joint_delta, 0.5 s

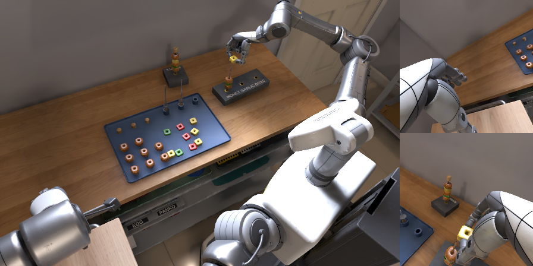R joints 58 87 -37 106 -90 66 -133, 586 -298 199, 2 34 -94, 100 -6 0, 11, tips 17 31 122, 18 70 123, 7 48 72, -11 45 64. L joints 124 129 -86 109 -75 90 -172, 359 504 324, 0 0 -100, -100 0 0, 104, tips 9 10 133, 25 -112 135, 6 -113 135, -11 -113 131. Torso joints 558. Camera 33 485 967, 39 -45 -80, -69 -72 6

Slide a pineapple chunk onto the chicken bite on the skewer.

R485494493531472483534489t500505499i501495498m500500500r500500500
